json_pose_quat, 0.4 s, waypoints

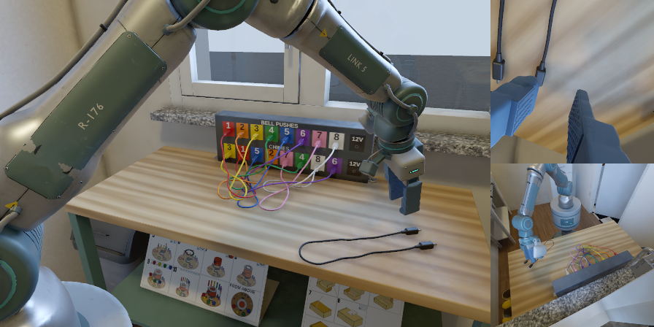R 703 -260 84, 38 -2 -92, 61 76 23, 34. Base. Camera -7 -451 460, 68 61 -40, 65 -76 -3
{"arm": {"position": [0.703, -0.260, 0.084], "rotation": [0.187, 0.343, 0.919, 0.058], "gripper": 0.034}, "base": [0.000, 0.000, 0.000]}

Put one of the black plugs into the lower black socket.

{"arm": {"position": [0.703, -0.287, 0.046], "rotation": [0.196, 0.360, 0.911, 0.051]}}
